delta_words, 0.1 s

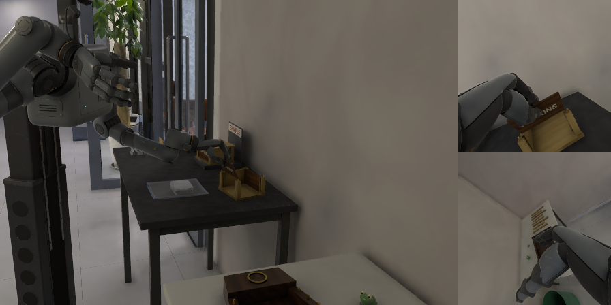R -225 110 1044, 92 27 28, 15 40 -90, 96, tips 17 -13 122, 29 106 123, 6 107 125, -18 107 121. L -2 501 1679, 57 82 0, -76 54 -36, 0, tips 17 -38 123, 24 -53 125, 6 -53 124, -13 -51 121. Base. Camera 1460, 1 26 96, 100 -2 0

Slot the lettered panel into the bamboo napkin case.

R right 0 L down 5t505470485i498521490m500507496r500504498 B500500500
